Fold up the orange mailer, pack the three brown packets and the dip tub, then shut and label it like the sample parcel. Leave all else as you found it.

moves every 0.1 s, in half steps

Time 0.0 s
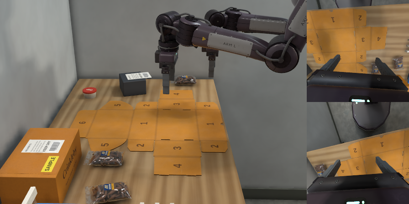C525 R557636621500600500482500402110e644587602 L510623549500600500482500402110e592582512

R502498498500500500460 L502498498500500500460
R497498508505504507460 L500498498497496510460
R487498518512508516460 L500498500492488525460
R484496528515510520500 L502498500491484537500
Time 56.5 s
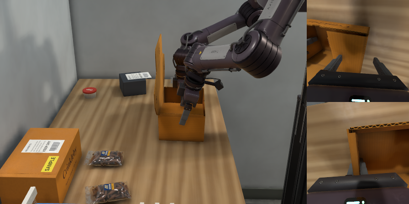C525 R528674618500600500491500400009e600581644 L523653557475594522492521403090e561568467

L504506529496502499473
L502518514484502496500
L502532502475502490492
L501538496472502486500
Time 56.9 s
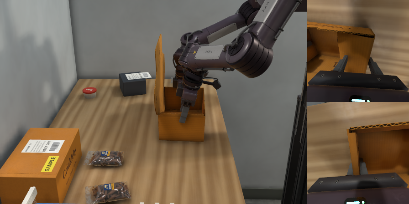C525 R528674618500600500491500400009e600581644 L523658560480598509491508401062e559572477

L501542494476500484492
L501542492486500484500
L503540494497500481492
L501538492499500482495
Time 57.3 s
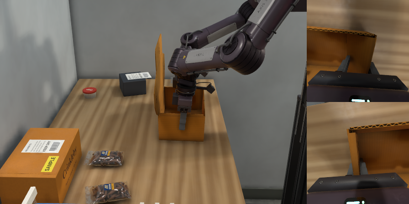C525 R528674618500600500491500400009e600581644 L523667558494600500491499400047e558575489

L501536496500500484500
L501526496499500490500
L501514494500500498483
L501502494
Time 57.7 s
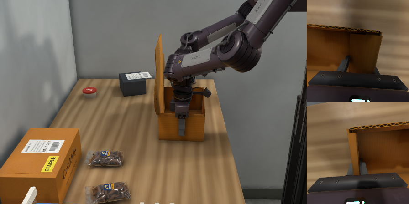C525 R528674618500600500491500400009e600581644 L523672558500600500491500400050e557575494

L501496492500500500460e492496497
L500494486500500500460
L499492482500500500460
L501494482500500500490
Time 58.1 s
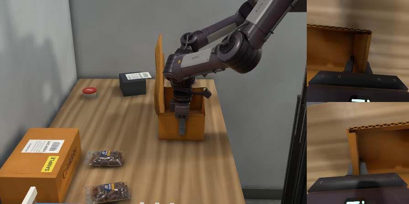C525 R528674618500600500491500400009e600582644 L522671554500600500491500400017e556574491

L500494488500500500490
L499496492500500500493
L499498490500500500476
L501498492
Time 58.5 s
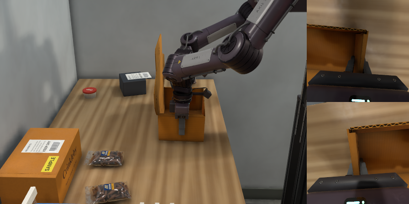C525 R528674617500600500491500400009e600582644 L522670553500600500491500400014e556574489

L501498492498500502500
hold
hold
hold
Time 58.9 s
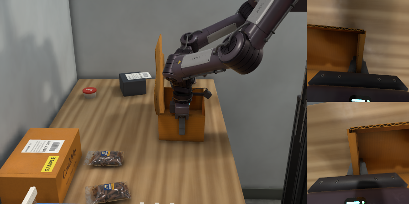C525 R528674617500600500491500400009e600582644 L522670552500600499491499400008e557574489

hold
hold
L501498496
hold
hold
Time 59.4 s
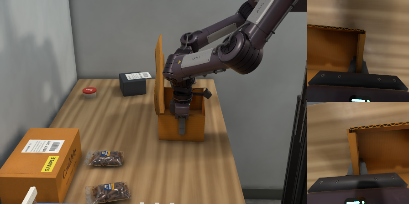C525 R528674617500600499491499400009e600582644 L522670552500600499491499400008e557574489

L500516498
L502530500
L502538498
L503546496500498500508
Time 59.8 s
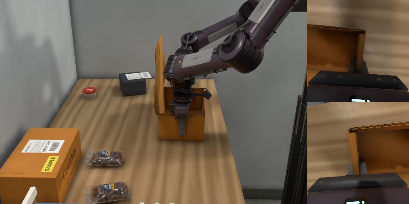C525 R528674617500600500490500400009e599581643 L522671553499600500490500400009e556574490

L503546496
R496502501500500500500 L496502501500500500500
hold
hold
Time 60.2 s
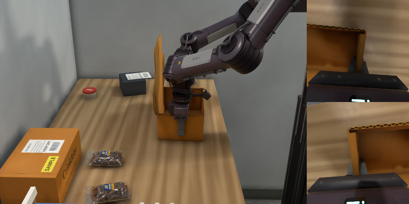C525 R527674618500600500490500400009e600582644 L521671553499600500490500400009e556574490

hold
hold
L504510501500500500500
L504520501
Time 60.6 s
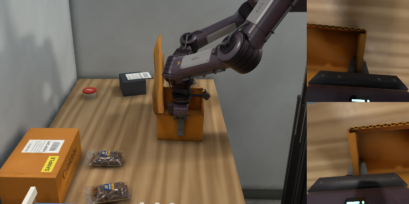C525 R527674618500600500490500400009e600582644 L521672553499600500490500400009e556574490

R504502499 L504528501
L506530499
L506526499
hold
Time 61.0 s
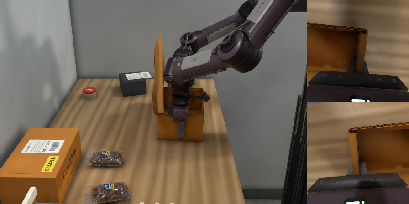C525 R527674618500600500490500400009e599581643 L521673553500600500490500401009e556574491

L504524499
hold
hold
L504522499500500500506
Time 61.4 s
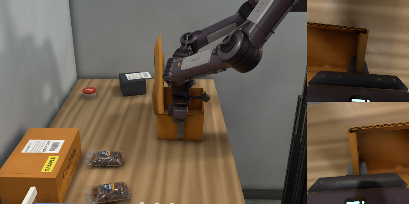C525 R527674618500600500490500400009e599582643 L521674553500600500490500400009e556574492

hold
hold
R502498498500500500540 L506506499500500500540
R504494499500500500540 L506492499
R504492501 L504490499
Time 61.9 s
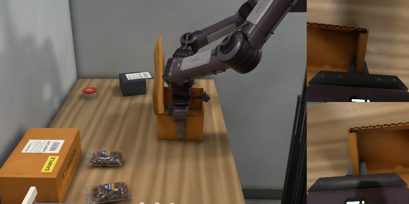C525 R528674618500600500490500401009e600582644 L521674553500600500490500400009e557575491

R504492499502500500500 L504492499
R505496497512500500500 L506498499490500501500
R504504499523500497500 L504500499478500501500
R501506508527500498500 L499504494473500502500
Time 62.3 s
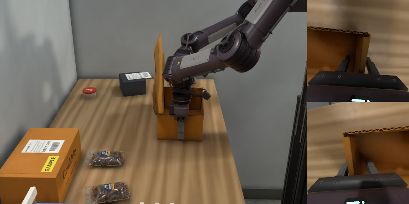C525 R528673618501600509490509401049e599582643 L522673553499600492490491401049e556575495

R500510514525500497500 L498510486475500503500
R501516510514500498500 L502516488484500502500
R501522504506500499500 L503522492
R502524502 L503524496
